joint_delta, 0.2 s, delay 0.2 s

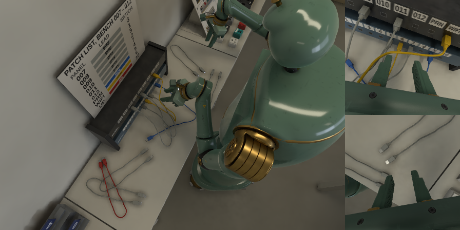R joints 10 47 4 126 113 -137 36, 375 -340 175, 17 18 -97, 70 -71 -1, 33. L joints 16 -1 -49 123 10 -125 86, 425 48 181, 74 12 -66, 14 -99 -1, 39. Torso joints 374. Base. Camera 165 437 998, 21 -35 -91, -88 -47 -2

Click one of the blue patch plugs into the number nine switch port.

R501501499501500500501500 L437568629588529489487501 B500500500
